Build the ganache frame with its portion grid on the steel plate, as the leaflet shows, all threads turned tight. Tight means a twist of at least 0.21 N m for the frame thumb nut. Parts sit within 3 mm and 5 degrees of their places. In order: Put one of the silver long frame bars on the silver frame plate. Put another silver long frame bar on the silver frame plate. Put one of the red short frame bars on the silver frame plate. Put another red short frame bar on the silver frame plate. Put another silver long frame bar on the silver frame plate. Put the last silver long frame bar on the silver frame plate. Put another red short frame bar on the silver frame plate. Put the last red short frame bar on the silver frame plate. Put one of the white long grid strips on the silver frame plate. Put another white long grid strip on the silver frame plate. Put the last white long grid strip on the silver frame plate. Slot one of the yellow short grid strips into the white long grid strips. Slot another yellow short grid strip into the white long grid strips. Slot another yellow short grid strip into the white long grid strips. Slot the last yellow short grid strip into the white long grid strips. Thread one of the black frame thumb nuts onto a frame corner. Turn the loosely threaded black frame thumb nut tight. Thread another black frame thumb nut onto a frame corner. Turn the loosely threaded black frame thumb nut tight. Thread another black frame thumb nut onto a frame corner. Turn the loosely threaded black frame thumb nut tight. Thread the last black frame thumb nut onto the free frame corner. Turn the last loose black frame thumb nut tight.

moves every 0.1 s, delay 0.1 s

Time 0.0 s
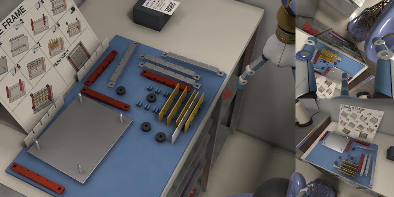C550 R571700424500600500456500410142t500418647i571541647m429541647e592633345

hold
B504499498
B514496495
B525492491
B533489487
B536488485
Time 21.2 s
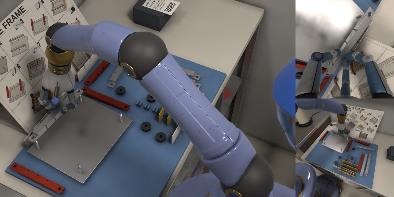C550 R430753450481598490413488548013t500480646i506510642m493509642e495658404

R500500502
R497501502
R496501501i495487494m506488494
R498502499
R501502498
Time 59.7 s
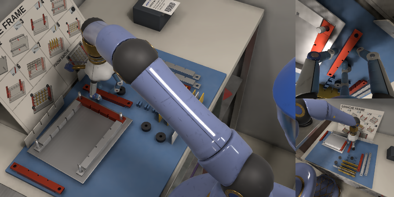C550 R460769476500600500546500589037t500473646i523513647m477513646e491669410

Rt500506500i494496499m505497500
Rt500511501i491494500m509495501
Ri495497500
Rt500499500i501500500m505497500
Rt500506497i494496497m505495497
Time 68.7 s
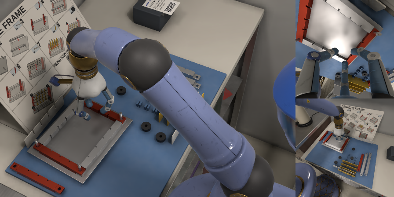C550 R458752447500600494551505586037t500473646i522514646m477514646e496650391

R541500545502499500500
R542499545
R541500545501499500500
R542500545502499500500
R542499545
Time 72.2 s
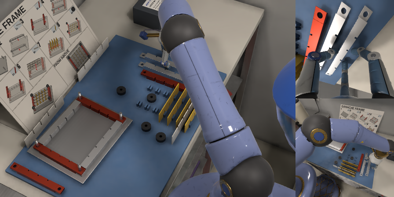C550 R514768508499600501548500588037t500473647i523514646m477514646e516673433

Rt500499500i491494500m510494500
Rt500501500i498498500m502499500
Rt500505499i498499498m502498498
Rt500511496i493496495m507496494
Rt500516493i485492491m515491490
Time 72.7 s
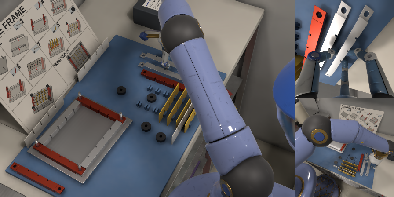C550 R514769508499600501548500588026t500475646i517510645m483510645e516673434

hold
Rt500516494i490491495m510491495
R500496500t500516493i496491497m504491497
R500493500i498491498m502491498
R500489500t500517493i498490497m502490497
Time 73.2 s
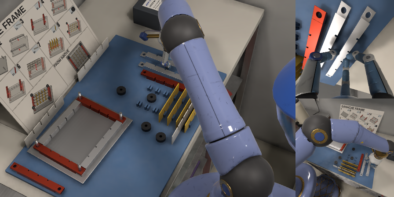C550 R514769508499600501548500588014t500478646i507508642m493508641e516673434

R500487500
R500487500i498489496m502489497
R500489500
R500493500i499489496m501488497
hold
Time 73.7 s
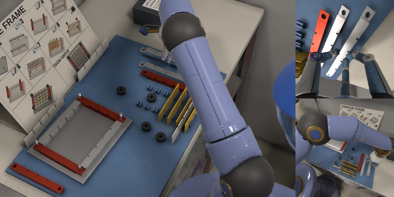C550 R514763508499600501548500588013t500477646i508508642m493508642e517670432

Rt500517492i500489497m500488497
hold
R500498500m499488497
R500488499
R498477496500499500500i501489498m498488498
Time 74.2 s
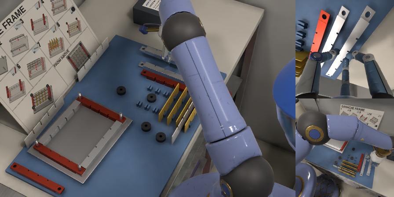C550 R514762508499600501548500588014t500477646i508508642m492508642e517669432

R489472482500494500500
R478473468500488499500
R469482454499480499500t500516493i493493494m508493494
R465492446498474499500
R464497444498470499500
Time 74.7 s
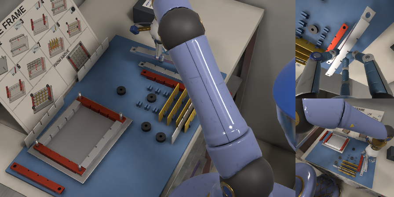C550 R504750493500600501528499596013t500477646i507508642m493508642e513654417

R463498443498467498500
R463499443498465498500
R462500443498463499500
R463500443497463499500m505491495
R463499443497464499500
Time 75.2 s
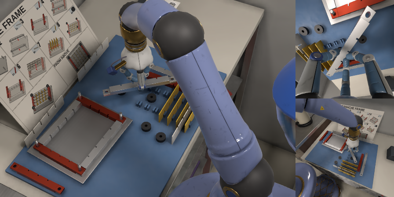C550 R484750464502600500466501594013t500478646i507508641m494509642e511644400

R463499444497466499500
R463499444497469499500
R466500448497474499500
R470502454498479500500i495492496
R479506466498487500500
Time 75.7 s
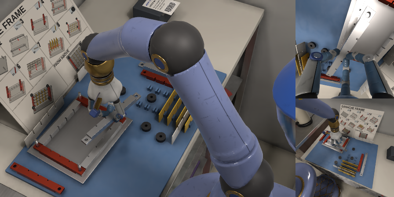C550 R465750435505600498421505561013t500478646i507508641m493508642e509640389

R487508479498493500500
R493506491499497500500
hold
hold
hold
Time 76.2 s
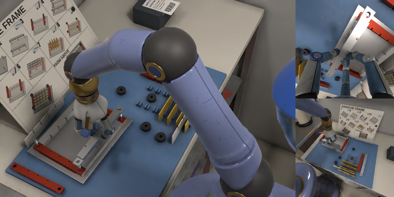C550 R460753427505600498415506553013t500478646i507508641m493508642e507641388

hold
hold
R501502500499501499500i496491495m505490495
R501504500498501498500
R501505500
R501504500
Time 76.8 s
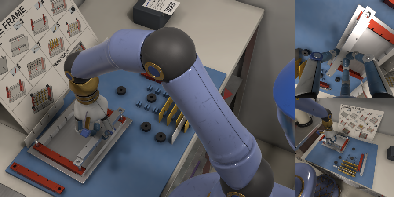C550 R460754427507600496416508554013t500478646i507508641m494508642e506642389

R501504500
R500504500
hold
hold
hold
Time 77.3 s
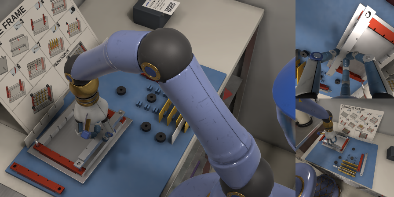C550 R460756427507600496416508554013t500478646i507508641m494508642e505643390

R500501500i494492496m506492495
R500503500
R500504500
R500504500
R501503500
R501502501
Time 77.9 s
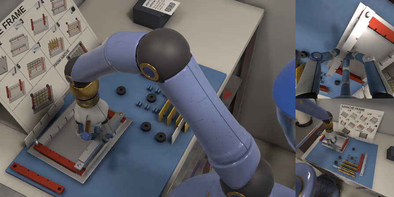C550 R460758427507600496416508554013t500478646i507508642m494508642e504644390

hold
R499500501
R499500500
R499500498
R501500498
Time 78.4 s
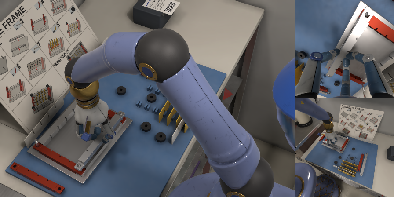C550 R460759427507600496416508554013t500478646i507508642m494509642e504644390

R502500499
R502502500
R501503500
R500504500
R501505500
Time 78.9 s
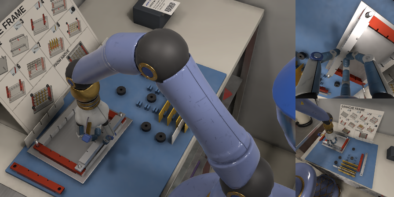C550 R460760427506600496416508554013t500478646i507509642m494509642e503644391

R501505500
R501505500
R501504499
hold
hold
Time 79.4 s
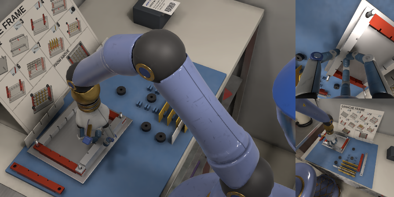C550 R460763427506600496416508554013t500478646i506509642m494509642e502645391

Rt500508497i497496498m503495498
R500500499t500499500i500499500m501500500
R500500500i501500500m499500500
R500500500t500498500i502501500m499501500
Rt500498500i502501500m498501500
R500497500t500498500i503501500m497501500
R500488500t500497500i504501500m496501500
R501478502t500499500i503501500
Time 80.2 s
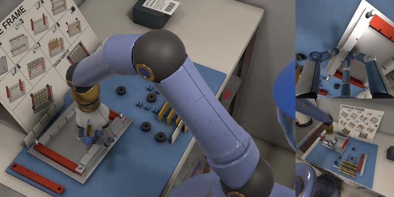C550 R460762427507600496416508554020t500474647i509511642m491511642e503644391

R509470512i506502502m494502502
R518469525500499501500i508502503m491502503
R529479539500492502500i509502504m491502504
R536491549500483502500i507501503m492501503
R539498553499472502500t500499500i505501502
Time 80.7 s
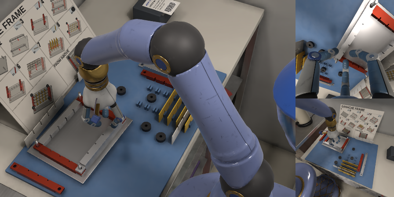C550 R467749437505600496414506550031t500474647i518513645m482513645e511640392

R539499552499462502500m497500501
R536500549499457502500
R534500547499455502500i501500500
R534500546500454502500i501500500
R534500546500454503500
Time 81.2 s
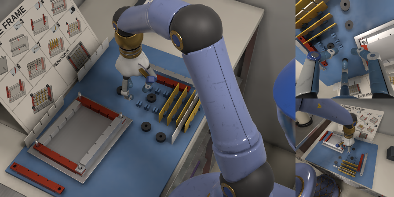C550 R489749466503600497403502477037t500473647i523514647m477513647e523644409

R535500548500455503500
R537502550501457502500
R534509546501464502500
R529517539501473502500
R518523524501485501500
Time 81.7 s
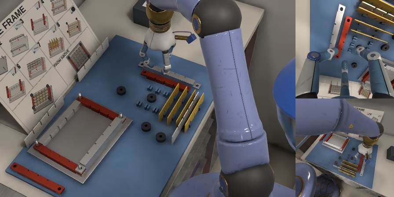C550 R508751491501600498444499417037t500473647i523514647m477513647e534653425

R507523509
R500514500501499500500
R499505499
hold
hold
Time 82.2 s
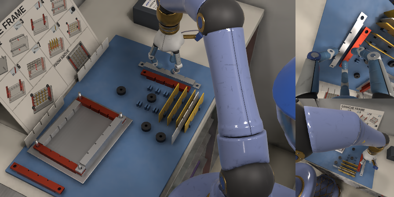C550 R512758495500600499452499412037t500473647i523514647m477513647e535656428

R501507500501500500500
R502514501502501500500
R502517501
R501515500
R501512499
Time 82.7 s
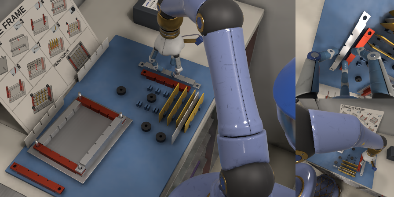C550 R512764495500600501451501413037t500473647i523514647m477513647e535659430

R500507500
R500503501
R501502502m499500500
R502501503
R502501504
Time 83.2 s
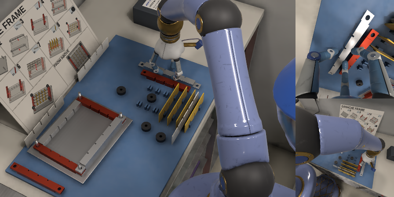C550 R512766495500600501451501413038t500473647i523514646m478515647e535660431

R502501505m498498500
R502501504
R502502502i501498500
R501503500m498497500
R500504500i501497500
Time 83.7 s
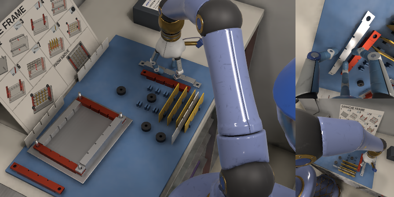C550 R513767496500600501451501413039t500473647i523515646m477515646e535660431

R500506500i501497501m499497501
R500506500i501497501m499497501
R500504500t500503500i501499500m501498500
Rt500508500m507496500
R500501500t500512500i500501500m511494500
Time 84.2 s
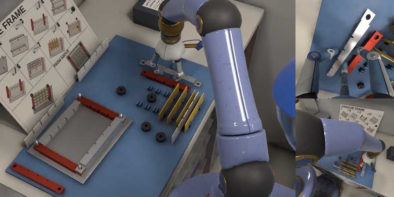C550 R513769496500600501451501413038t500473647i524513647m476513647e535661432

Rt500503499i492496498m507497498
R500500500t500507496i484491494m512493493
Rt500512492i478487489m517488488
Rt500515492i484489491
R500496500t500516493i487490493m512490493
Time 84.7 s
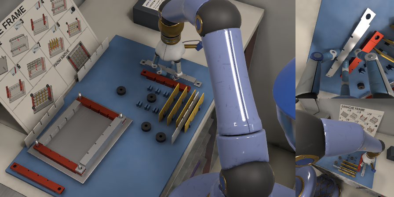C550 R513769496500600501451501413019t500479646i512510643m489510643e535661432

R500493500t500517492i494491496m506491496
R500489500t500516493i492491495m507491495
R500487500
R500487500
R500489500
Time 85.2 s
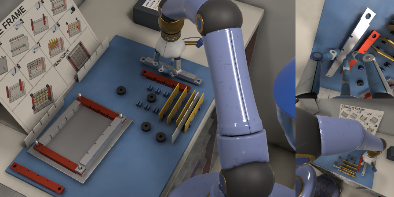C550 R513765496500600501451501413013t500478646i507509642m493509642e535659430

R500493501
hold
hold
hold
R499488499
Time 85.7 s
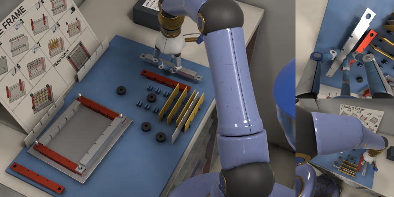C550 R513762497500600501451501413013t500478646i507509642m493509642e535658430

R496477497500502500500
R483472489500511500500
R468474481500522500500
R459482475500534499500
R456491473499542499500
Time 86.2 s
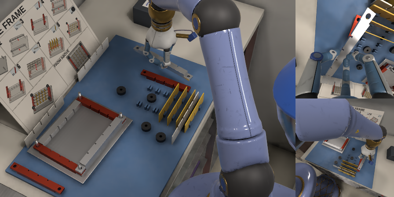C550 R501751489500600501427501431013t500478646i506509642m493509642e529652422

R457498474499545499500
R459499476500545499500
R461499476500545499500
R460499475500545499500
R456500473500544499500e469503481
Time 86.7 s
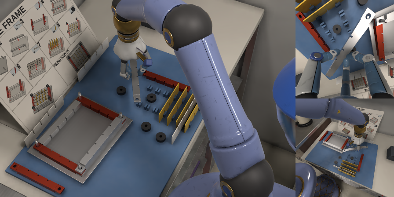C550 R479750476502600499400502507013t500478646i506509642m493509642e514651414

R451500471500542499500
R446499468500531499500
R444499466500518499500
R443500465500508499500
R444500466
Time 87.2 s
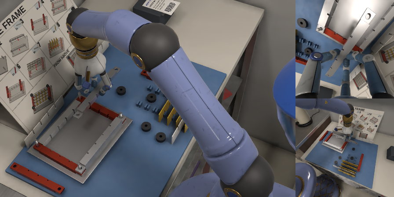C550 R450750459503600498415504552013t500478646i506509642m493509642e497656404

R448501469
R453502472499500500500
R465506479
R479509487
R491506494
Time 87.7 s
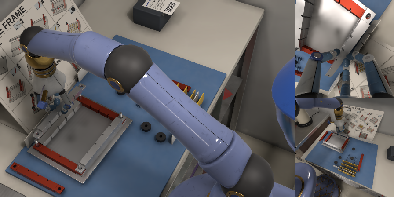C550 R429752447504600497415505553013t500478646i506509642m493509642e488664401

hold
hold
hold
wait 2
R501499501
hold
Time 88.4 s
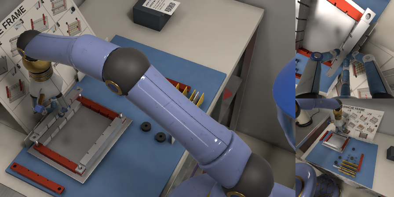C550 R428753446504600497415505553013t500478646i506509642m493509642e487665400

hold
hold
R500500500500500499500
R500502500499500498500
R500503500499500498500
R500504500
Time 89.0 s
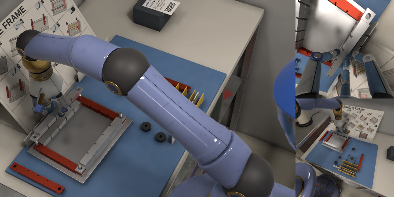C550 R428754446505600497415506553013t500478646i506509642m493509642e486666401

R500504500
R500504499
R500503500
hold
R501500500
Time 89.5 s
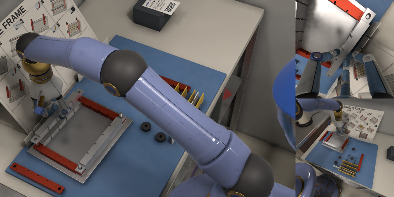C550 R428756446506600496415507553013t500478646i506509642m493509642e485668401

hold
hold
R500500500
R500503500
R500504500
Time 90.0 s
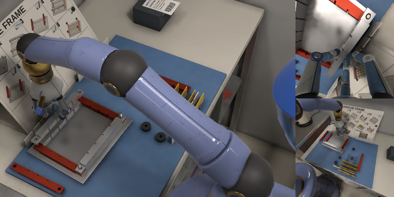C550 R428757446506600496415507553013t500478646i506509642m493509642e485667401

R500504500
R500503499
R500502499
R500501499
R501500500
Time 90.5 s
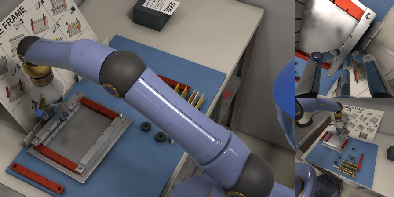C550 R428759446506600496415507553013t500478646i506509642m493509642e485668401

R502500500
R501500502
R500501502
R499501501
R499501500
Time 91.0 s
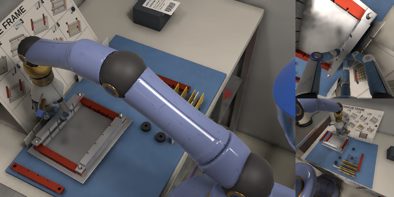C550 R428759446506600496415507553013t500479646i506509642m494509642e485669402

R500502499
R500504499
R500504500
R500505500
R500505500
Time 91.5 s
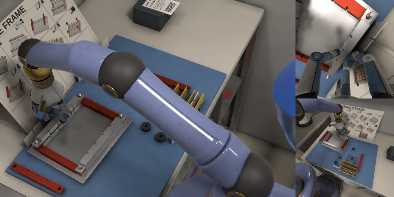C550 R428761446506600496415507553013t500479646i506509642m494509642e484670402

R500503500
R500501500
hold
hold
Rt500508497i496495498m504495498
R500500500t500499500i499500500m501500500
